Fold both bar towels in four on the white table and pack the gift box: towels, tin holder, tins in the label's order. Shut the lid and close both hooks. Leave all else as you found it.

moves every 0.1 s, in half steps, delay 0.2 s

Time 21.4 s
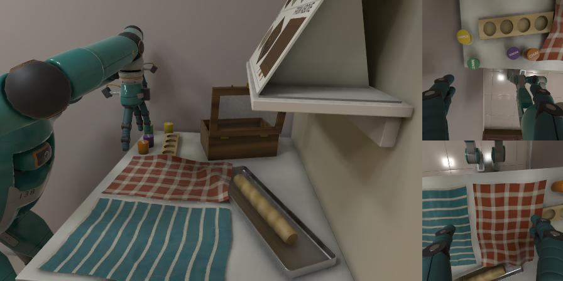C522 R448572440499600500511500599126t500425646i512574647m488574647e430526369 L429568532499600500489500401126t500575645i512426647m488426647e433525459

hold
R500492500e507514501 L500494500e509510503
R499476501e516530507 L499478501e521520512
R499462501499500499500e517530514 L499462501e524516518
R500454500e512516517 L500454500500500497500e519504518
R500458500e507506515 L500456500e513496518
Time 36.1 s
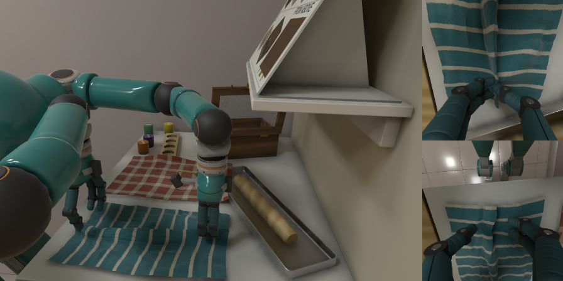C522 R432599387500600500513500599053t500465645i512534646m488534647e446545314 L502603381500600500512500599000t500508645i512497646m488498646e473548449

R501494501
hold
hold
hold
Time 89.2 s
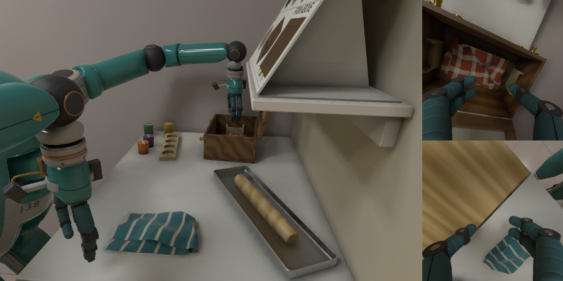C522 R447583348500600500436500577056t500463645i512536647m488535646e413529282 L521578518499599516470484594056t500537645i512464646m488464646e448528523

L478502420490428496500
L479500418490428496500
L478500420490428496500
L478500417490428496500
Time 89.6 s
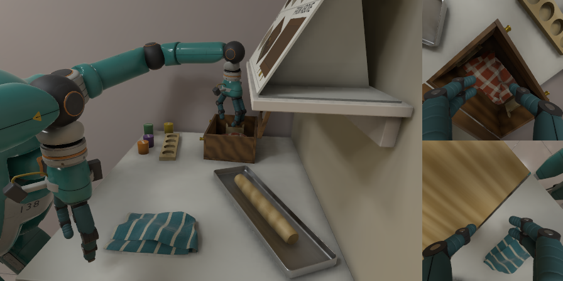C522 R447583348500600500436500577056t500463645i512536647m488535646e413529282 L516578499497600508421493561056t500537645i512464646m488464646e449527522

L475504406490430496500
L470508393491438497500e510492487
L469512389494456497500
L470514387496476499500
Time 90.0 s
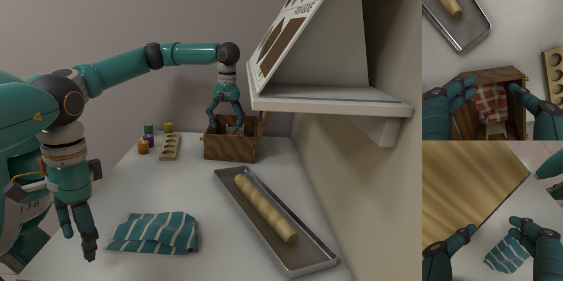C522 R447583348500600500436500577056t500463645i512536647m488535646e413529282 L511579480499600502403499523056t500537645i512464646m488464646e450526521

L470518390497490500500
L470518390
L470518390e539502446
L470516390499500501500e539496437
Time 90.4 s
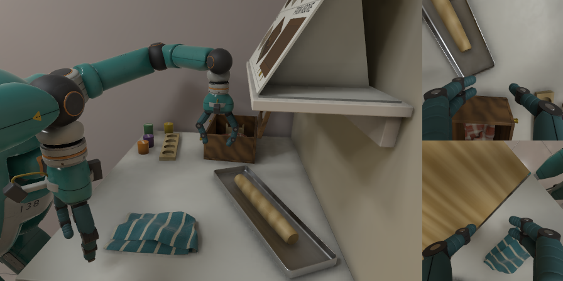C522 R447583348500600500436500577056t500463645i512536647m488535646e413529282 L505583456500600500401500512056t500537645i512464646m488464646e457527513

L470518390
L473518390
L472520391
L472518391500500500500
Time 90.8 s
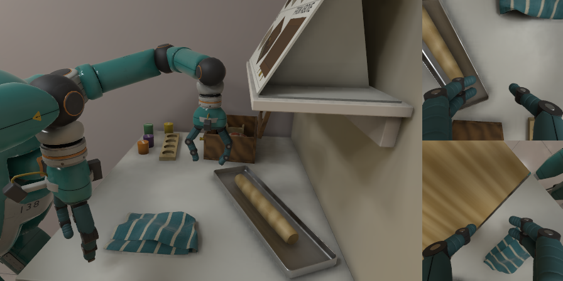C522 R447583348500600500436500577056t500463645i512536647m488535646e413529282 L499587429500600500401500512056t500537645i512464646m488464646e466527498

L472518389e527504409
L472518389e521502404
L473516393499500501500e516506404
L473518401e510510409
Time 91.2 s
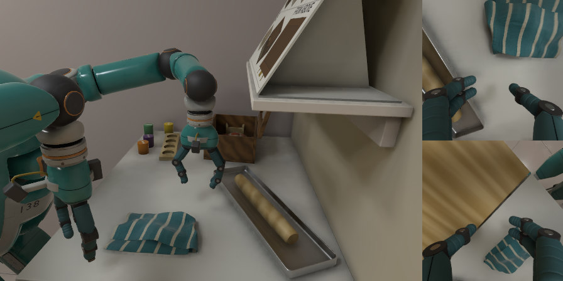C522 R447583348500600500436500577056t500463645i512536647m488535646e413529282 L494590407500600500401500512056t500537645i512464646m488464646e472528479

L479512424
L488508449
L495504473
L496504487500500500500
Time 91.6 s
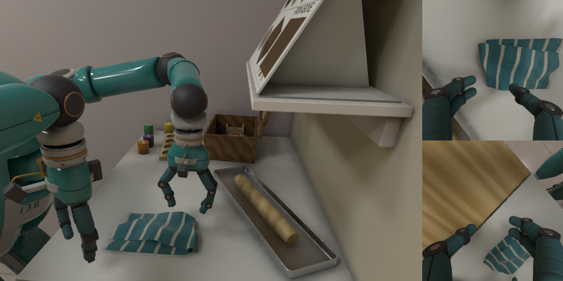C522 R447583348500600500436500577056t500463645i512536647m488535646e413529282 L490593390500600500401500512056t500537645i512464646m488464646e473530463

hold
hold
hold
L501518496500496500500t500495500i500505500m500505500
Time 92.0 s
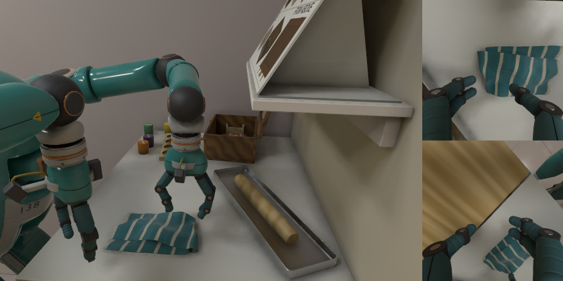C522 R447583348500600500436500577056t500463645i512536647m488535646e413529282 L489594389500600500401500512056t500537645i512464646m488464646e473531461

L501538490500492500500
L500554489500492500500t500495500m500505500
L501554490500492500500t500495500i500505500m500505500
L500544494500494500500t500495500i500505500m500505500
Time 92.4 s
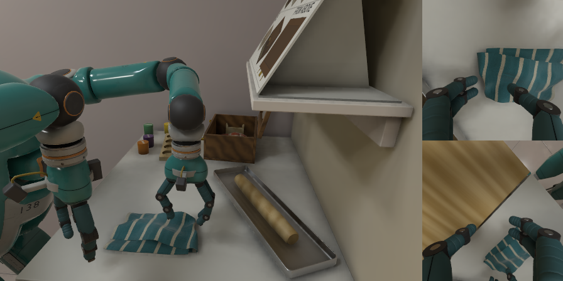C522 R447583348500600500436500577056t500463645i512536647m488535646e413529282 L489601387500600500400500508048t500533645i512468646m488468647e473534460

L500528497t500495500m500505500
L499514499t500495500i500505500m500505500
Lt500495500i500505500m500505500
Lt500495500m500505500
